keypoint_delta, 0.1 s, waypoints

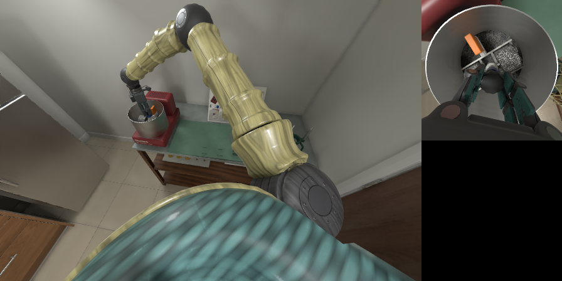R -423 604 714, 0 100 0, 57 0 -82, 38. Base. Head -39 52. Camera 841, 0 79 61, 100 0 0

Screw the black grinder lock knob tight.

R497499498524499503475500502 B500500500 E503499
